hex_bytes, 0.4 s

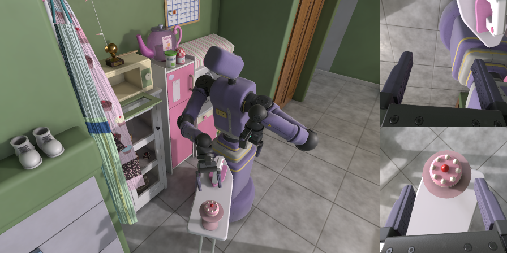R 81 695 536, 14 67 -73, -98 0 -18, 68. L 246 619 664, 0 100 0, -75 0 66, 68. Camera 1445, 0 60 80, 100 -1 0

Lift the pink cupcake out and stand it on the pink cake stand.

87A8046EE800800800000800800800800800800000
